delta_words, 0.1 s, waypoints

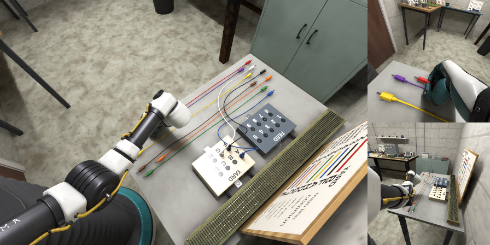R -190 699 334, -36 89 -28, -61 0 79, 0, tips 19 36 105, 19 55 106, 7 43 74, -10 40 66, -21 39 59. Base. Camera 694, -4 88 47, 100 5 0

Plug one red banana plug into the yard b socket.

R up 1 near 2 cw 1t500512495i502489495m500500496r500500496l500500498 B500500500
